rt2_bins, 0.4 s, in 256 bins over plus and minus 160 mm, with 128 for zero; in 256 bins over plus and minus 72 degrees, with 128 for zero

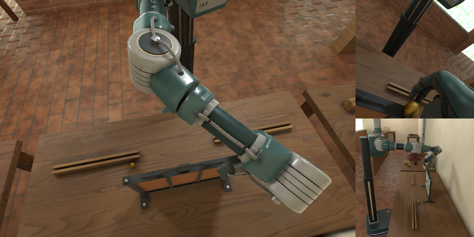R 574 -170 278, -1 1 -100, -86 51 1, 32, tips 15 23 124, 24 70 125, 6 70 125, -10 40 66, -21 39 59. Base. Camera 639 -394 775, -45 21 -87, 48 88 -3

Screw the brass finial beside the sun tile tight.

0 128 128 129 129 128 191 169 128 128 128 128 128 128 128 128 128 128 128 128 128 128 128 128 128 128
